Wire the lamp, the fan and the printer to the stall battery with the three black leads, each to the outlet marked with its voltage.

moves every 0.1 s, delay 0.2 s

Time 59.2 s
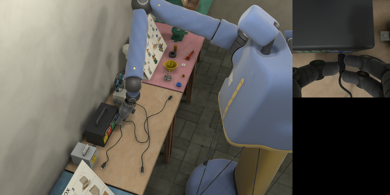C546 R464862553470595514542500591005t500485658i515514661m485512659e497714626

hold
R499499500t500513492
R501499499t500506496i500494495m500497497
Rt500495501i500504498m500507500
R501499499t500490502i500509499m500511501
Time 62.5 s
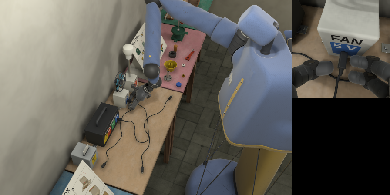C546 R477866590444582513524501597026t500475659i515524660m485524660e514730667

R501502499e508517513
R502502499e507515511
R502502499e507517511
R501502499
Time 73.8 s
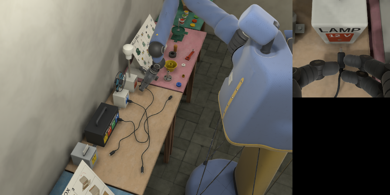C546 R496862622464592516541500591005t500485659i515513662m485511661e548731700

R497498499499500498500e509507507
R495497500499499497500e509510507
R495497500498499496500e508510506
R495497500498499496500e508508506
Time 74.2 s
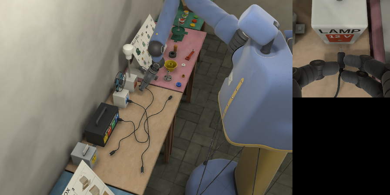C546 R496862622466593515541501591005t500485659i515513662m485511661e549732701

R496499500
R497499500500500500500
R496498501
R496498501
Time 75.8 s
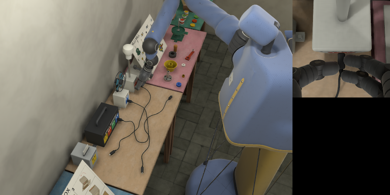C546 R490862624470595513540500592005t500485659i515513662m485511661e551735703

Rt500494500i500506498m500509499
R501498499t500490500i500510499m500511500
Rt500489501i500511500m500513501
Rt500493500i500507500m500508501
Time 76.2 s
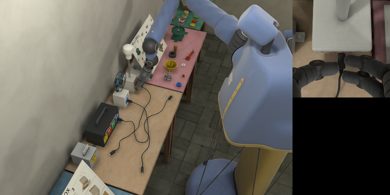C546 R490862624470594513540500592014t500481658i515517660m485516659e551735703

Rt500498500m500503500
R502498498
R505493497
R509486495501499501500i500499500
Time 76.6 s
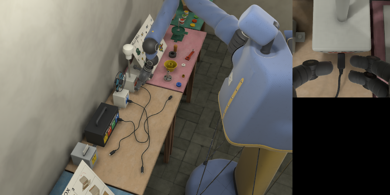C546 R490862624470594513540500591027t500474659i515524660m485524660e551734703

R513480485502498504500
R514479474502496506500e487488489
R504485460502493507500
R493494451503491506500
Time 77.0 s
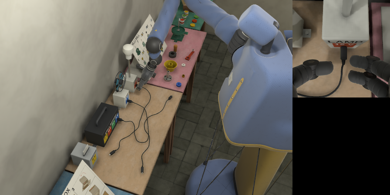C546 R494856619466593514538501592026t500475659i515523660m485524660e551732702

R487500447502490506500
R485500445501490506500e456501460
R486499447501490506500e460501460
R487499447501489505500e465503462
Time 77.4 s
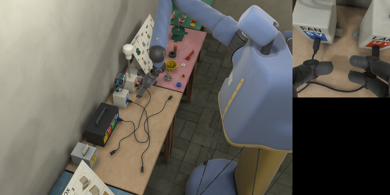C546 R490854599456589511526501597026t500475659i515523660m485524660e533729688

R487500447500489504500e470505464
R485499447500490504500
R485500447500490503500
R485501448499490502500
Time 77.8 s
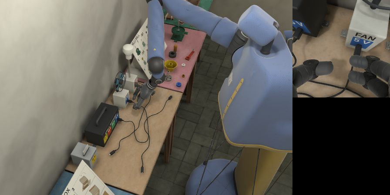C546 R484854576449586505511501599026t500475659i515523660m485524660e516728669

R485501448499490501500e484510476
R485501448499489500500e484508473
R485500447500489499500e486505474
R485501447500490498500
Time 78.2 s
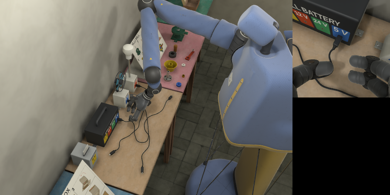C546 R475855551447585496494501600026t500475659i515523660m485524660e503731648

R485501448500490497500
R484501448500490496500
R484502448500489496500e489507473
R484502449500489496500
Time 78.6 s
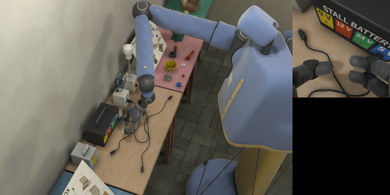C546 R468856529452587490479500598026t500475659i515523660m485524660e496734634

R483505452501489495500
R483509456502489494500
R484512469503490493500
R487514484503492493500
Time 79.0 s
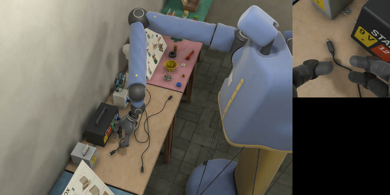C546 R462859510460590485466500594026t500475659i515523660m485524660e492735623

R491511494502495494500
R496507497501497497500
R499502498501499499500
hold
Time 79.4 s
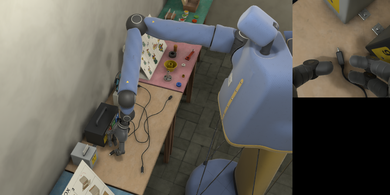C546 R456864503470594485456500590026t500475659i515523660m485524660e490740614

R501499499500500500500
hold
hold
R499500499
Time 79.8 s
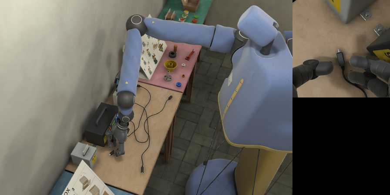C546 R456865503471595486456500590026t500475659i515523660m485524660e490740614

R498503498
R498507498
R499510498
R499509498
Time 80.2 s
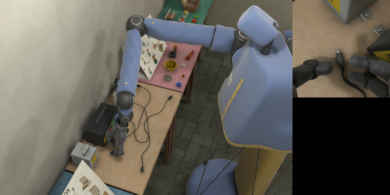C546 R456866503471595486456500590026t500475659i515523660m485524660e490740614

R500506499
R501504499
hold
R501500499500499500500
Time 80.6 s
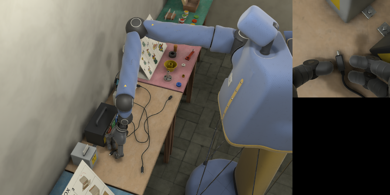C546 R455870503471595486456500590026t500475659i515523660m485524660e489743613

Rt500504500i500496500m500496500
Rt500505500m500495500
Ri500495501
Rt500504500i500495501m500495501
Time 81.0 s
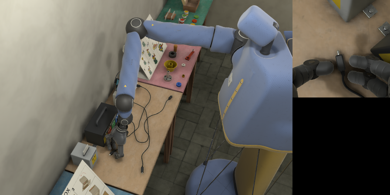C546 R455870503471595485455500589023t500476659i515522660m485522660e489744613

Rt500503500i500495500m500496500
Rt500503500i500494500m500495501
Rt500504500i500494500m500495500
Rt500504500i500495500m500495500
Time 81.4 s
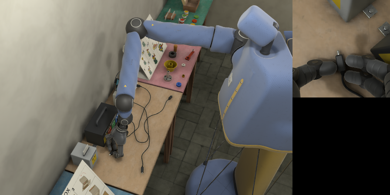C546 R455870503471595485455500589013t500481659i515516660m485516660e489744613

Rt500504500i500495500m500500499
Rt500502498i500497498m500497499
Rt500508495i500492496m500493497
Rt500513491i500488492m500488494
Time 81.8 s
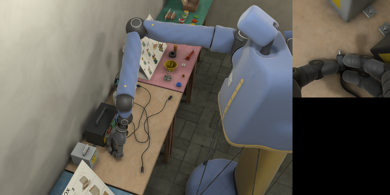C546 R455870503471595485455500589007t500483660i515512661m485514660e489744613

Rt500515491i500487493m500488494
Rm500489494
Rt500513492i500487493m500490495
Rt500514492i500486493
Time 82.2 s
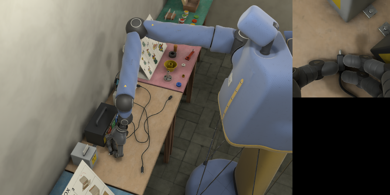C546 R455870503471595485455500589006t500484659i515512661m485511660e489744613

Ri500487493
Rt500512493i500488494m500492496
Rt500513492i500487493m500490495
Rt500514491i500486492m500489494
Rt500515491
hold
R501497500
R502493500i500485492
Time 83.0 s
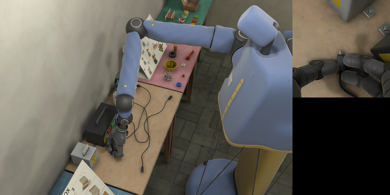C546 R455870503471595485455500589006t500484659i515512661m485511660e489744613

R503485500500503501500t500514492i500487493m500490495
R506478501499508502500t500511494i500488494m500492496e501486501
R508475504498511504500
R511475508497514506500t500512493m500491495
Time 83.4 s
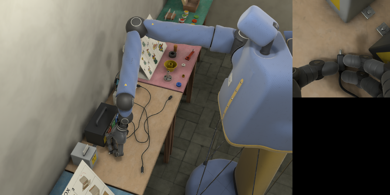C546 R456868503470594486456500590006t500484659i515513661m485511660e490742613

R513479513497515508500t500513492i500486493m500490494
R514481516497514510500t500515491i500485492m500489494
R515486518498515509500m500488493
R516491520499516507500t500516490i500485491
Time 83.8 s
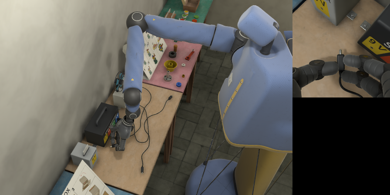C546 R460858507460591488475501597005t500484659i515513662m485511660e491736616

R516499520501517503500e498485482
R515507520501517498500e499477478
R511511518501517495500e499482479
R504512516501517494500e499486482
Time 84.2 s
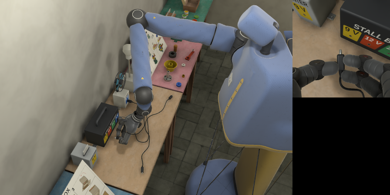C546 R466854516449586496497503600005t500484659i515512662m485511660e491731613

R496510512501517494500e499491485
R489508509500516495500e499500490
R487506505500515496500
R487504504500512496500t500512493i500487493m500491495
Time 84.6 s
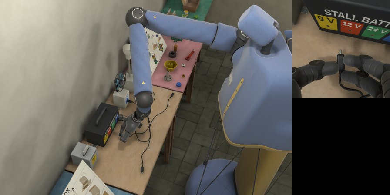C546 R467860524457590509525502597005t500484659i515512662m485511660e490724604

R490503502500508497500i500488493
R494501501500506499500
R498500500
R500499499500501500500
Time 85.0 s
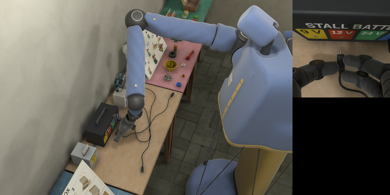C546 R462862526464592515539501592005t500484659i515512662m485511660e490726604

hold
hold
hold
R499499500
R497499501499500498500
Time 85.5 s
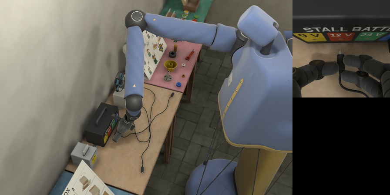C546 R461862526465592516542501591005t500484659i515512662m485511660e490726603

R496498501499500497500
R495498502499500497500
R495498501499500497500
R496498501499500497500
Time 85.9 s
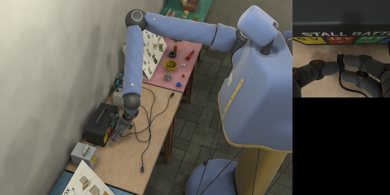C546 R459862527468593515542500591005t500484659i515512662m485511660e490727606

R497499501
R496499501
R496499501
R496498501
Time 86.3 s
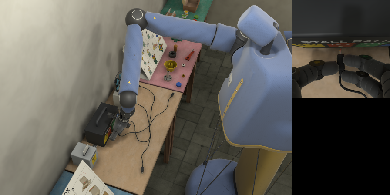C546 R457862528470594514542500591005t500484659i515512662m485511660e490727608

R497498501
R497498501
R496499501
R496499501t500513492i500487493m500490494
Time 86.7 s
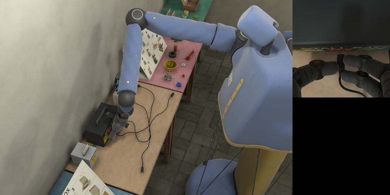C546 R456862528470594514542500591005t500484659i515512662m485511660e490727609

R495499501t500514491i500486492m500489494
R494499502t500516490i500485491m500488493
R494499502
R494499502
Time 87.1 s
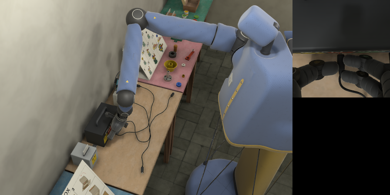C546 R454862529470595514542500591005t500484659i515513662m485511660e490727609

R494499502
hold
hold
R497499500t500515491i500485492
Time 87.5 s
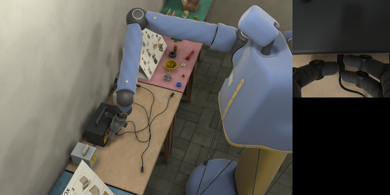C546 R454862529471595514542500591005t500484659i515513662m485511660e490727610

R500499499t500509494i500492494m500495496
R501499499500500500500t500498497i500503497m500505498
Rt500491500i500510498m500511499
Rt500490501i500512499m500513500
Rt500491501i500510501m500513502
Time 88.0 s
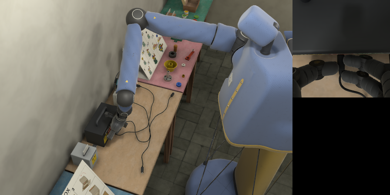C546 R454862529470595514542500591006t500484659i515513661m485512660e490727609

Rt500497500i500504501m500506501
R502498499m500501500
R505493498500499500500t500501500
R509486496500497501500
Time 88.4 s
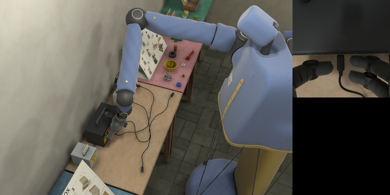C546 R454862529470595514542500591028t500474659i515524660m485525660e490727610

R513483495501492502500m500499500
R515484495501487503500e504484506
R517487492501483504500e504486506
R518491489501482505500
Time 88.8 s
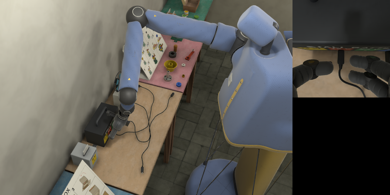C546 R457858528468594512537500593027t500475659i515524660m485524660e491724610

R518495485501481506500
R518497483500481506500
R519499481500482505500
R519500481500482505500
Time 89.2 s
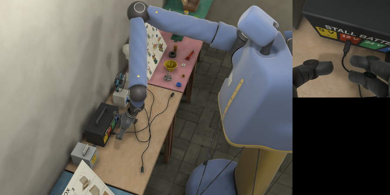C546 R465854523458591503507501600026t500475659i515524660m485524660e492719611

R518500480499482506500
R518500480498481505500
R518500480498481504500
R517500480498481503500e501510514
